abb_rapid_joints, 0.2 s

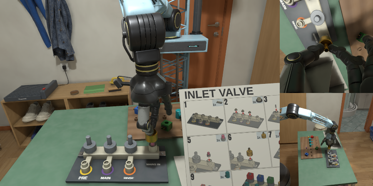R joints 28 60 40 73 -37 64 -146, 860 -89 129, -7 2 -100, -95 31 7, 7, tips 0 -17 176, 30 94 176, 0 14 178, -30 95 176. Torso joints 556. Base. Camera 1335 -63 458, -90 -10 -42, -9 99 -6
MoveAbsJ [28.2,59.7,40.2,72.9,-36.9,64.4,-146.4], vmax, fine, tool0;
g_MoveTo 6.8;
Set_thumb [0.0,-16.6,175.5];
Set_index [30.3,94.3,176.2];
Set_middle [0.0,13.5,177.7];
Set_ring [-30.3,95.4,176.4];
Set_torso [555.6];
Set_base [0.0,0.0,0.0];

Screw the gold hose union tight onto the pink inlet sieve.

MoveAbsJ [28.0,60.2,39.8,73.2,-37.2,63.6,-146.0], vmax, fine, tool0;
g_MoveTo 0.0;
Set_thumb [0.0,-4.8,170.4];
Set_index [30.3,94.9,176.4];
Set_middle [0.0,-6.3,168.9];
Set_ring [-30.3,95.4,176.5];
